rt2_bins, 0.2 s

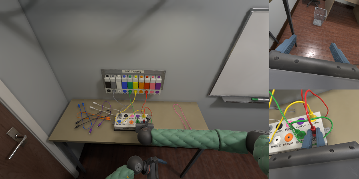R 674 -38 918, 82 0 -57, 0 -100 0, 13. L 403 -168 812, 0 -87 -50, -100 0 0, 99. Base. Camera 143 3 1673, 76 3 -65, 4 -100 0

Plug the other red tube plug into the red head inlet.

0 128 128 130 128 125 128 255 128 128 128 128 128 128 24 128 128 128
